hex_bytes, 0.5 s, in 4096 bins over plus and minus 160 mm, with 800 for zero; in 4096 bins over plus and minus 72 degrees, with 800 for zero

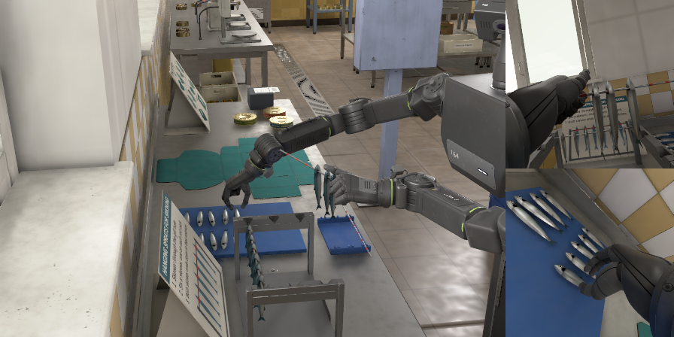R -61 840 1714, 0 100 0, -100 0 -4, 20, tips 13 25 103, 20 58 105, 5 58 104, -9 34 55, -18 33 49. L 152 603 1281, -74 53 41, 66 67 33, 0, tips 45 -84 65, 19 -39 47, 4 -37 45, -10 -35 39, -24 -37 42. Base. Camera 890, -1 39 92, 100 2 0

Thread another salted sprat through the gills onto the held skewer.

7F080E8E48048017E9B2F7F97CF80880980080D7FD80080D8017FC80D80380480F800800800800800800FFF800800800800800800800800800800800800800800800800800800
